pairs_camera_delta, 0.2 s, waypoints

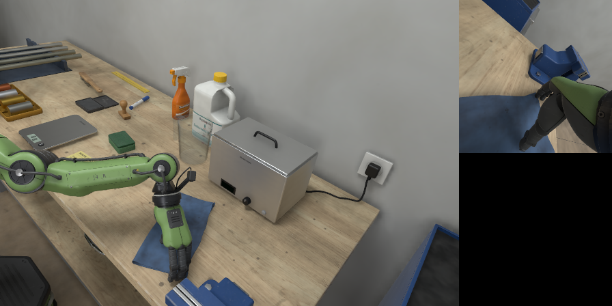R -139 250 754, -29 81 50, 53 58 -62, 91, tips 15 -7 125, 21 98 126, 4 101 125, -13 101 121. Camera 663, 11 -82 -56

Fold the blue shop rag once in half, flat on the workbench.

position x=+2 y=-8 z=-5 rotation rx=+0.1 ry=+0.0 rz=+0.1 grip=+1 thumb thumb_x=+0 thumb_y=+0 thumb_z=+0 index index_x=+1 index_y=+1 index_z=+0 middle middle_x=+0 middle_y=-1 middle_z=+0 ring ring_x=+0 ring_y=+0 ring_z=+0
